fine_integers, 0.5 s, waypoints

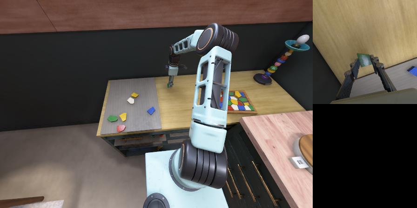R 632 -50 909, 0 1 -100, -99 13 0, 40. Base. Head -6 54. Camera -8 128 1540, 58 -6 -81, -10 -100 0
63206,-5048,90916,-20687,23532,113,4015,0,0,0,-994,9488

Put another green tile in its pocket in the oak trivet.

59759,-18548,90920,-20717,23582,34,3052,0,8,0,-1006,9461
